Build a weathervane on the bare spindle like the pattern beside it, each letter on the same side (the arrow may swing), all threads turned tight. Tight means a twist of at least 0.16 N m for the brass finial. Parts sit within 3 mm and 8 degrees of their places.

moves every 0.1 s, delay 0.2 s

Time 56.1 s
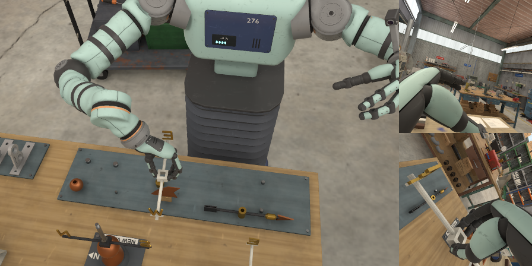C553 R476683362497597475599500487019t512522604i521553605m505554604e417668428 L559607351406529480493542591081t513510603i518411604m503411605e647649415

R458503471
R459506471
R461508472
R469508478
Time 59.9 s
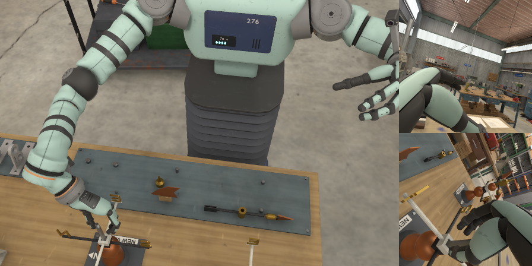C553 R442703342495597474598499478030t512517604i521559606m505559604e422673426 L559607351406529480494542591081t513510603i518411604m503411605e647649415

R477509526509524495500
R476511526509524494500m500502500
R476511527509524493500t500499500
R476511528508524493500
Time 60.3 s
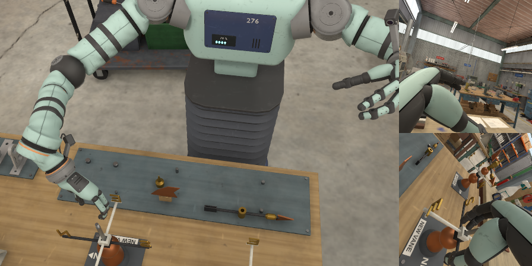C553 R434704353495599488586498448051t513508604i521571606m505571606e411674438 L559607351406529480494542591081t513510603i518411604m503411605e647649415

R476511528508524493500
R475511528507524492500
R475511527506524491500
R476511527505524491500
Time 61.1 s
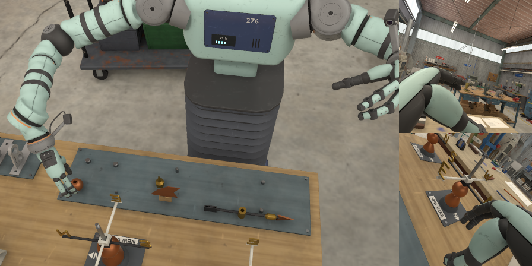C553 R413715378520598503527498404053t513507604i521572606m505572605e398672469 L559607351406529480494542591081t513510603i518411604m503411605e647649415

R476512528500524490500
R479513527500524489500
R486516521500524489500
R493519515499523490500
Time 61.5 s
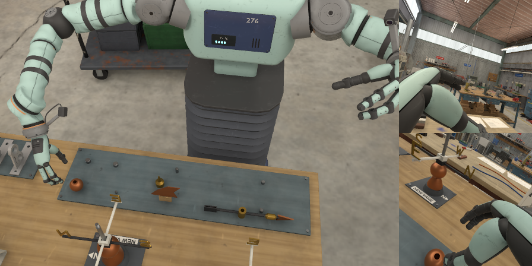C553 R403721390535593494490498401053t513507604i521572606m505572605e396669486 L559607351406529480494542591081t513510603i518411604m503411605e647649415

R500520507498520492500
R505517502498516494500
R505509500499508497500
hold
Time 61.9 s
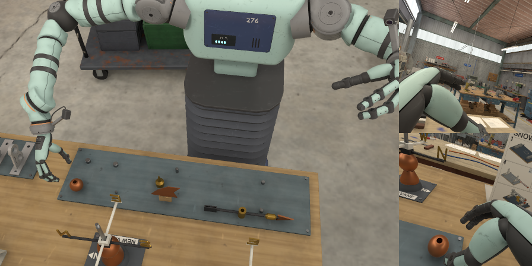C553 R400729394544587479458500409053t513507604i521572606m505572605e397670495 L559607351406529480494542591081t513510603i518411604m503411605e647649415

hold
hold
R505508498
R509518495
R511520494
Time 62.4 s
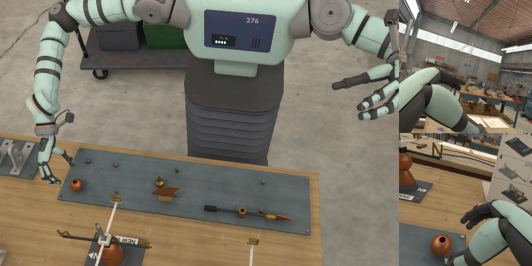C553 R401731394545586477454500411053t513507604i521572606m505572605e397671495 L559607351406529480494542591081t513510603i518411604m503411605e647649415

R512519495
R509515497
R507510498
hold
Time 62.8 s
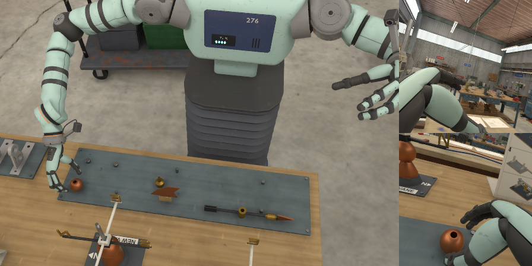C553 R405740391545587477454500411053t513507604i521572606m505572605e400679492 L559607351406529480494542591081t513510603i518411604m503411605e647649415

R501500501
hold
hold
Rt500503500i499498500m500497500
Rt500505500i499496500m500495500
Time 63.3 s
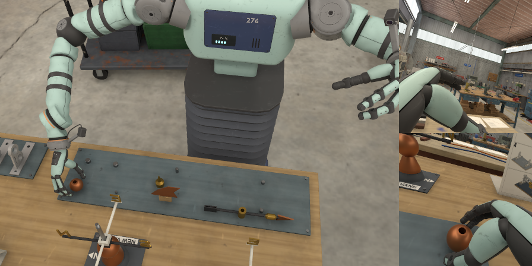C553 R407743391545587477454500411053t513507604i521572606m505572605e401682491 L559607351406529480494542591081t513510603i518411604m503411605e647649415

Rt500505500m500495500
Rt500505500i500496500m500495500
Rt500504500i500495500m500495500
Rt500504500i500495500m500495500
Rt500504500i500495500m500495500
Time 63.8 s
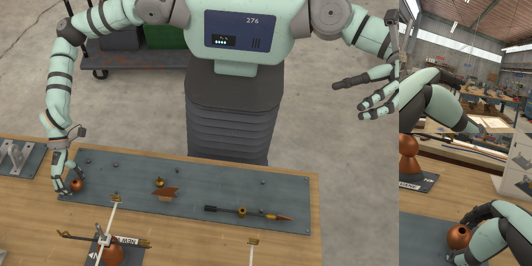C553 R407743391545587477454500411043t513512604i520568606m505566606e401682491 L559607351406529480494542591081t513510603i518411604m503411605e647649415

Rt500504500i500494500m500495500
Rt500501500i500494500m500494500
Ri500498500m500499500
Rt500506499i500497499m500498499
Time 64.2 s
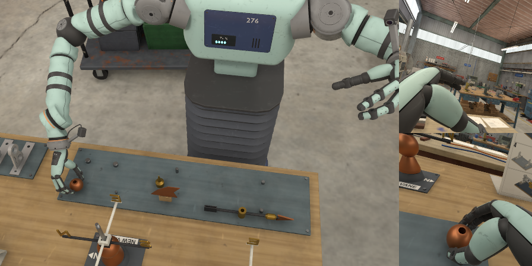C553 R407743391545587477454500411034t513515605i520562606m505561606e401682491 L559607351406529480494542591081t513510603i518411604m503411605e647649415

Rt501512498i499495498m500496498
R501497501t501516497i499493498m500494498
R501489501
R500480501i499492499m500494498
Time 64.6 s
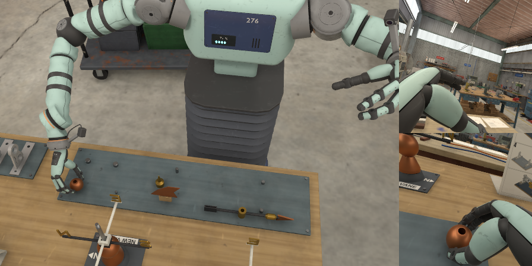C553 R407743391545587477454500411032t513515604i520561605m505559605e401682491 L559607351406529480494542591081t513510603i518411604m503411605e647649415

R500472501
R501465500500501500500
R505458495
R509454489500501500500
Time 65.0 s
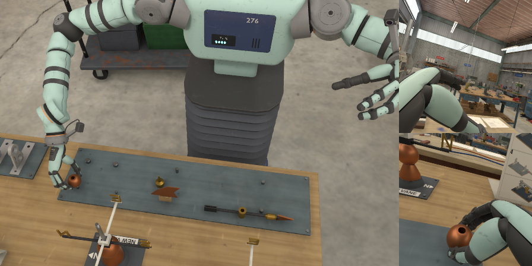C553 R407736391544587477454500411031t513516604i520561606m505559605e399677492 L559607351406529480494542591081t513510603i518411604m503411605e647649415

R514456480500503500500
R519460473500504500500
R521462469499505500500
R522463469499505500500
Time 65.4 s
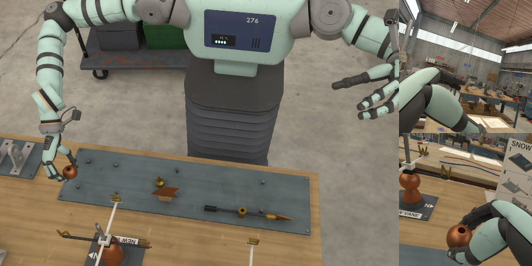C553 R410718386543587476451500413031t513516604i520561606m505559605e396667489 L559607351406529480494542591081t513510603i518411604m503411605e647649415

R522463470500505499500
R522463470500505499500
R522463470499504500500
R522465469499504500500
